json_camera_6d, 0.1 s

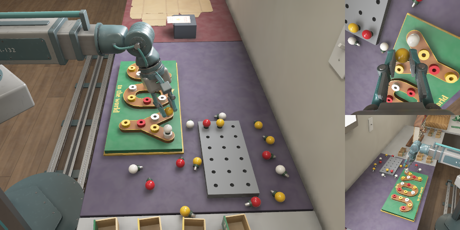R -15 -19 849, 30 76 57, -86 47 -18, 24. Base. Camera 1457, 0 -73 -69
{"arm": {"position": [-0.015, -0.019, 0.849], "rotation": [0.404, 0.443, -0.801, -0.865, 0.470, -0.177], "gripper": 0.024}, "base": [0.000, 0.000, 0.000]}

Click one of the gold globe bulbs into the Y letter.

{"arm": {"position": [-0.021, -0.052, 0.899], "rotation": [0.387, 0.193, -0.902, -0.819, 0.521, -0.239], "gripper": 0.000}, "base": [0.000, 0.000, 0.000]}
